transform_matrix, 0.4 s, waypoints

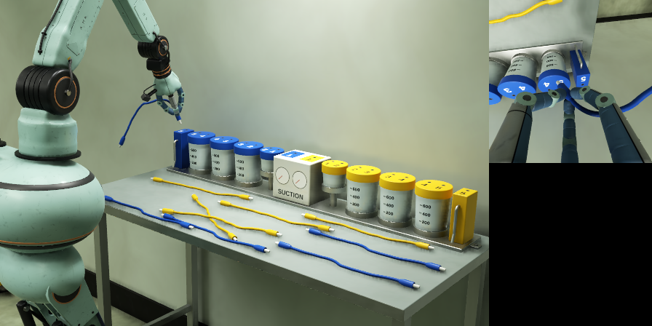R 552 134 231, 46 12 -88, 48 80 36, 8, tips 0 -16 144, 11 2 146, -8 2 146. Base. Camera -975 -1519 676, 72 64 -27, 66 -75 0
matrix: -0.748 0.477 0.461 0.552 0.586 0.801 0.123 0.134 -0.310 0.363 -0.879 0.231; gripper: 0.008; thumb: 0.000 -0.016 0.144; index: 0.011 0.002 0.146; middle: -0.008 0.002 0.146
base: 0.000 0.000 0.000

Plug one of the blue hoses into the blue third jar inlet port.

matrix: -0.903 0.278 0.328 0.592 0.401 0.820 0.409 0.119 -0.155 0.500 -0.852 0.226; gripper: 0.020; thumb: 0.000 0.003 0.133; index: -0.021 -0.012 0.121; middle: 0.023 -0.014 0.119
